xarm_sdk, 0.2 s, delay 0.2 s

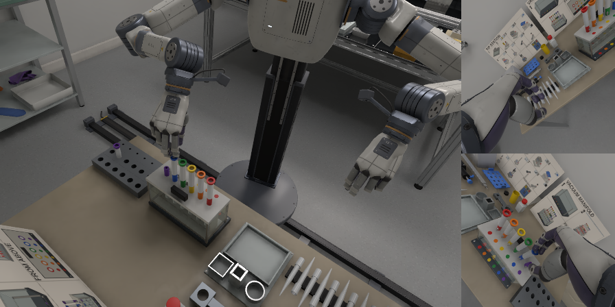R 586 -138 1030, -1 -1 -100, 99 14 -1, 27, tips 15 25 124, 24 67 125, 6 67 125, -10 41 66, -21 39 59. L 518 301 1043, 0 0 -100, -94 35 -1, 16, tips 15 -31 124, 24 -62 125, 7 -63 125, -10 -40 66, -21 -39 59. Camera 1085 157 1593, -68 -20 -71, -37 92 9
right.set_servo_cartesian([585.9, -137.6, 1030.2, -179.3, 0.5, 97.8])
right.set_gripper_position(237)
right.move_thumb(15.1, 25.4, 124.2)
right.move_index(23.9, 66.8, 124.8)
right.move_middle(5.9, 67.3, 124.8)
right.move_ring(-9.6, 40.8, 65.7)
right.move_little(-21.4, 39.4, 58.7)
left.set_servo_cartesian([518.3, 300.7, 1043.1, -179.7, -0.1, -110.2])
left.set_gripper_position(143)
left.move_thumb(14.5, -31.2, 124.5)
left.move_index(24.2, -62.0, 124.9)
left.move_middle(6.7, -62.7, 125.3)
left.move_ring(-10.0, -40.3, 66.1)
left.move_little(-21.0, -39.2, 59.2)

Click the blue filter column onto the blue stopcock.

right.set_servo_cartesian([585.6, -138.1, 1019.7, -178.5, 0.5, 97.8])
right.set_gripper_position(248)
right.move_thumb(15.1, 24.6, 124.2)
right.move_index(24.0, 68.9, 125.3)
right.move_middle(6.0, 68.7, 125.5)
right.move_ring(-9.6, 39.9, 65.9)
right.move_little(-20.9, 39.6, 59.2)
left.set_servo_cartesian([519.3, 300.2, 1042.7, -179.8, -0.1, -110.2])
left.set_gripper_position(141)
left.move_thumb(14.7, -31.4, 124.4)
left.move_index(24.2, -62.4, 125.0)
left.move_middle(6.7, -62.0, 125.2)
left.move_little(-20.7, -39.2, 59.3)
